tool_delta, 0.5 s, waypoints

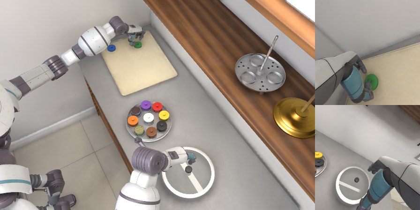R 62 1082 402, 0 100 0, 92 0 40, 119, tips 21 -14 152, 30 130 154, 6 130 155. L -142 1317 1364, 4 100 5, -66 6 -75, 19, tips 24 -31 133, 25 -85 135, 9 -55 92. Base. Camera 1353, 0 84 54, 100 0 0

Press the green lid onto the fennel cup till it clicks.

R500500500 L500501512500500500494t500495500i500505500m500500500 B500500500
